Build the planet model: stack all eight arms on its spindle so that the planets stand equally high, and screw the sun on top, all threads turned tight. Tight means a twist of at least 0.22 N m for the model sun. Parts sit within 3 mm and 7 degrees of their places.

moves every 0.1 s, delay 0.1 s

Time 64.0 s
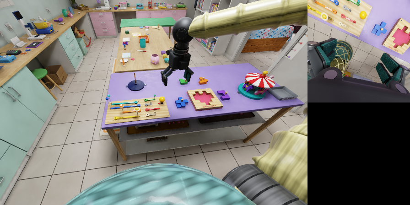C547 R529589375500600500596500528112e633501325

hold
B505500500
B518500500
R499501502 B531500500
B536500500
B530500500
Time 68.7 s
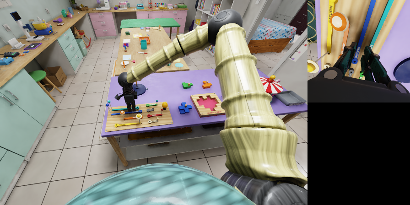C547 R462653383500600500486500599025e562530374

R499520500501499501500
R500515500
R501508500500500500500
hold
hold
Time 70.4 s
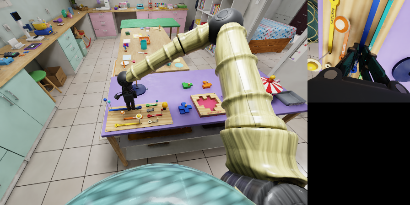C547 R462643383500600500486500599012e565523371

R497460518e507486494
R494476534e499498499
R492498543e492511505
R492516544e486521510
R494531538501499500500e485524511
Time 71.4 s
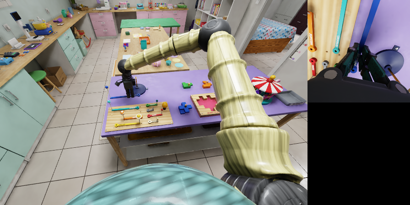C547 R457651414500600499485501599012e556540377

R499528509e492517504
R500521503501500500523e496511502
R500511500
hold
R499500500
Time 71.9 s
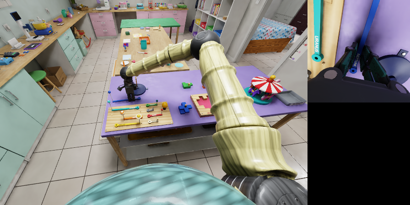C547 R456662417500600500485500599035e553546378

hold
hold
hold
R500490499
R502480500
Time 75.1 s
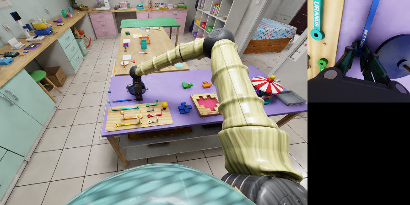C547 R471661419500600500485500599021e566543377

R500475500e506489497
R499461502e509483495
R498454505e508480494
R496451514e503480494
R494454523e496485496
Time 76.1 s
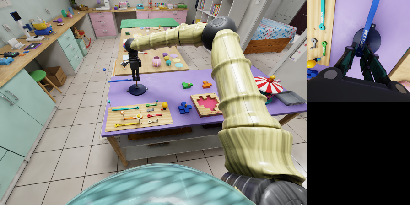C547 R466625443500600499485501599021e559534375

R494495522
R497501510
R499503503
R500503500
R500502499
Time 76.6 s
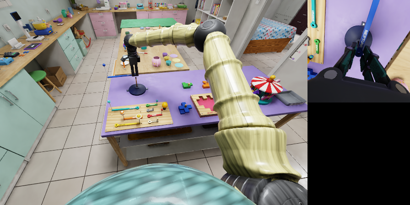C547 R464624449500600500485500599021e554536376

hold
hold
hold
R500506499
R501512498
R501515499500500501500
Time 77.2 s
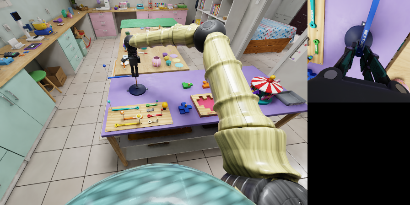C547 R464627449500600500485500599021e554537376

R500514500e502510503
R499521498e500514504
R499527499e497515504
R499532498e496516504
R499533498e496517504
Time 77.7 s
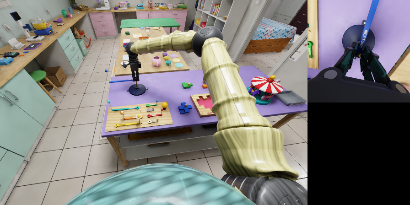C547 R465639449500600500485500599021e554543378

R499531499e496518504
R499530499e497517503
R499522499e497512502
R499514498e498509502
R499506498
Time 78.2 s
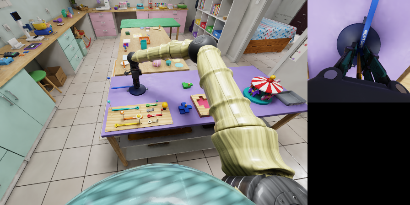C547 R465653449500600500485500599021e552551379

hold
hold
R500499500500500500500
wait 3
R499500499500500500514
hold
hold
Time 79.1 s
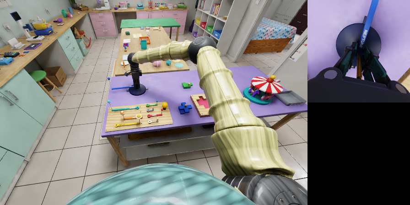C547 R464653449500600500485500599025e552551379

R500499500
hold
R500490500
R499479499
R499464499
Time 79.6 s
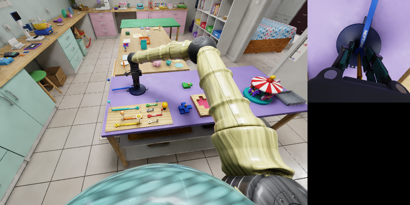C547 R464651449499600500485500599035e553548379

R500454499e506478496
R500448497e508476495
R501450492e510473493
R502458478e515471492
R504472462e522473491
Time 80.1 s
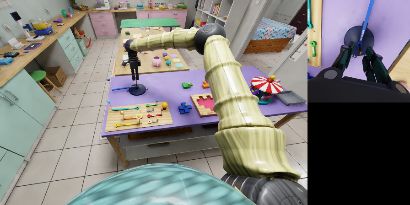C547 R465626446499600501485499599035e558534375

R505488452499501499500e524477491
R506501449e523483492
R505512449499501500500e520489494
R504518450e517493495
R504524451499501500500e513497497
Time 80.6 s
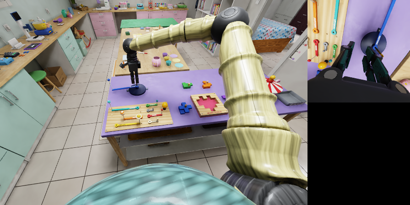C547 R467624421500600501486499599035e570525371

R505528454e509500498
R504529456499501500500e507501499
R504528458e504502500
R503525468e501505502
R502522481e499507503
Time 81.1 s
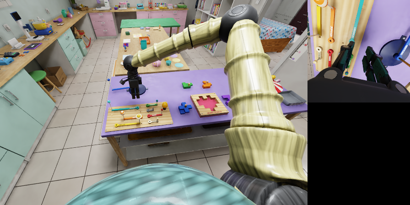C547 R470638397500600501487499599035e573526371

R501517492e498507503
R500510498e498505502
R499503500e499503501
hold
hold
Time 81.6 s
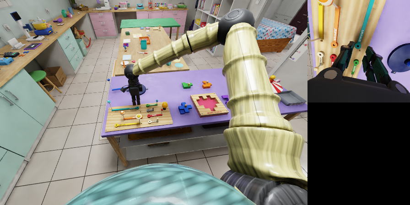C547 R470645394500600500488500599035e572528372

R500510499
R500522498
R500529498e493515506
R500529498e494516506
R501523499e495513505
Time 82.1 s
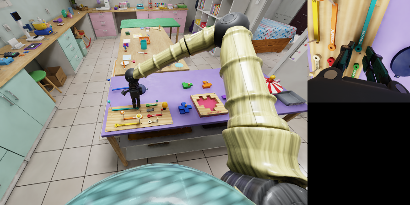C547 R470654393500600500487500599035e569533374

R500517499e497508503
R499508499e497506502
Re499503501
R500500500
R500500500500500500465
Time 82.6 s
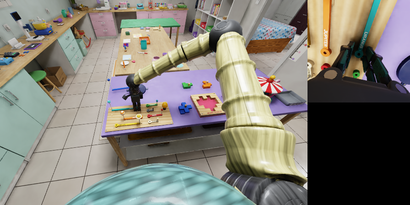C547 R470660393500600500487500599035e568536375

hold
hold
hold
hold
hold
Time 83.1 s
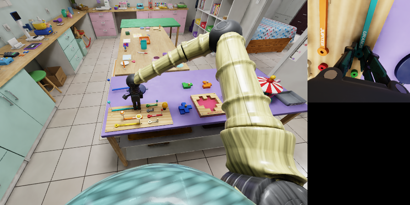C547 R470660394499600501487499599021e568536375

hold
hold
R501488494
R500475496
R499459504499503499500e508481493
R498454516500503500500e507483493
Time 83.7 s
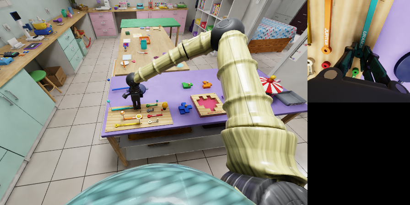C547 R470654394500600500488500599021e570531374

R498454524500503500500e507483493
R497454527500503500500e504483493
R497457529500503500500e500488495
R496462535500504500500e496491497
R495472543500505500500e490498501
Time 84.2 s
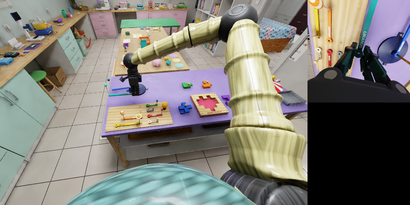C547 R469629408499600500494500600021e572523371

R494482548500507500500e485504504
R494491551501507500500e480511507
R494497552501507500500e477514508
R494500551501507500500e475516508
R495501549501507500500e474517508
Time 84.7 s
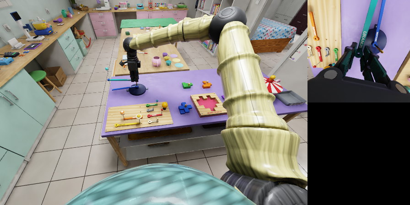C547 R466622434500600499506501600021e561529374

R496504537501505500500e479515506
R497506523502503500500e486511504
R499507511
R500506504
hold
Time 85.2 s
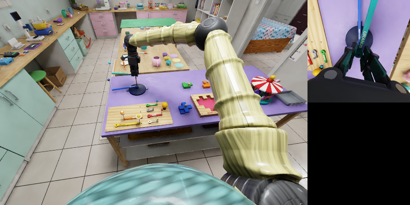C547 R464625449500600500513500599021e554535376

hold
hold
R499506499
R499512500
R499514500
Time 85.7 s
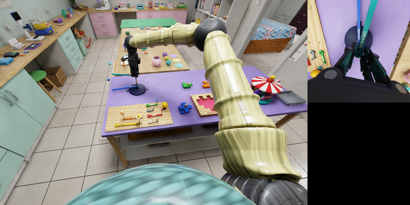C547 R464628449500600500512500599021e554536376

R499513500
R499519499
R499525499e498514504
R499530499e497518505
R499531499e497519505
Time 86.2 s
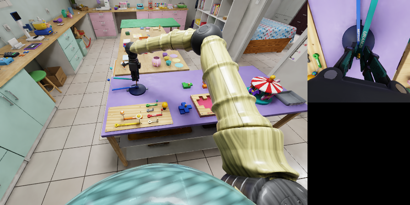C547 R464639449500600500513500599021e552542377

R499531499
R499527499500500500500
R499520499
R499513499
R499506499
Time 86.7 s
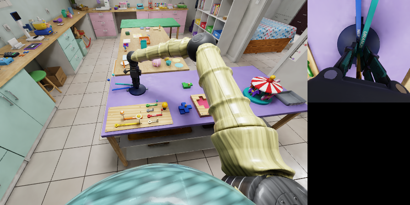C547 R464652449500600500512500599021e550548379

hold
hold
R500500500
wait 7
R500500500500500500513
hold
hold
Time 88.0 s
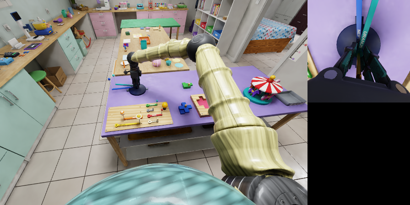C547 R464652449500600500512500599033e550549379

hold
R500497499
R499487499
R499474499
R499461499
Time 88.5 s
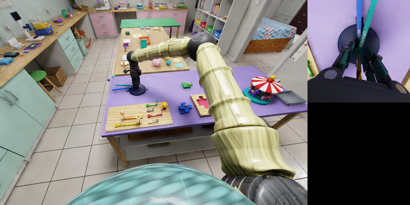C547 R464647449500600500512500599034e551545378

R500451500e507477495
R500448499e508477494
R499450495e506475493
R494455483e507473492
R491463470500498500500
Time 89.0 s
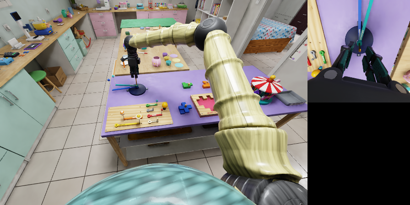C547 R463621445500600500513500599034e555531374

R489483459499496500500
R488499453499496500500
R486510450499496500500e506490496
R486513449500496500500e503493497
R487513450500496500500e500493497
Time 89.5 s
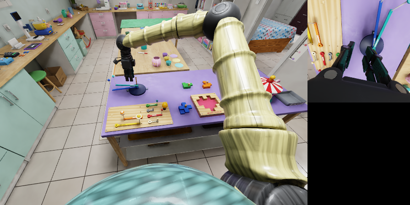C547 R457619421500600501505499600034e559522371

R487513451499496500500e497494498
R486514450499496500500e495494498
R486514450499496500500e492495498
R487513450499496500500e491495498
R487513450499496500500e488495498
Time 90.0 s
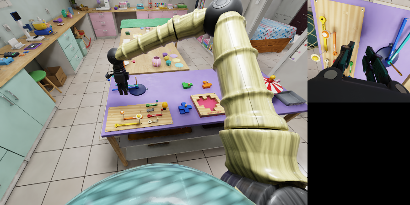C547 R450627395500600501498499600034e556518370

R486513450499496500500e485495498
R486513451500496500500e485497499
R486513450500496500500e482497499
R487514450499496500500e479497498
R487516454499496500500e477498498
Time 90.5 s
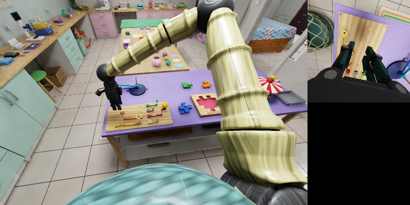C547 R442634368500600501490499600034e546516369

R489518459499497500500e477502499
R493520474e482506501
R497521489e489510503
R499516496e494509503
R500508499500499500500e498505502
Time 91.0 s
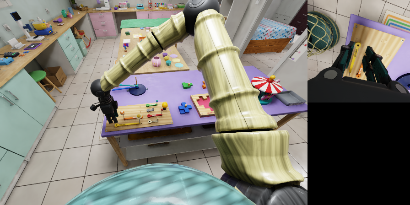C547 R439644356500600500488500599034e537519369

R500502500
hold
hold
R500501500
R500510499
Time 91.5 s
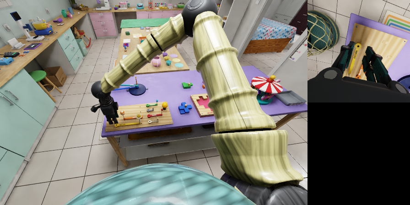C547 R439645356500600500487500599034e537519369

R500521498
R500528499e490515505
R500528499e491517506
R500523499e492514504
R500518499e495510503
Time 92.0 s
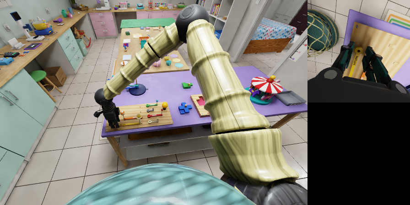C547 R439658355500600500487500599034e532526371

R500509500
R500502500
hold
R500500500500500500466
hold
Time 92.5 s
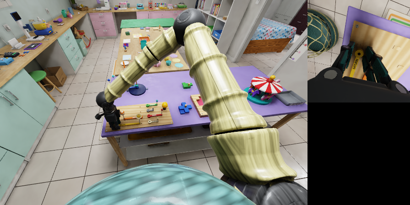C547 R439660355500600500487500599034e532528372

hold
hold
hold
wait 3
R500488499
R500475500
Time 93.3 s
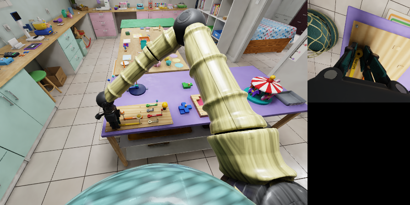C547 R439660355500600500487500599021e532527371

R500462502e514479494
R501455504e520479494
R504453512e524479494
R506456522e526482495
R508463532e526489497
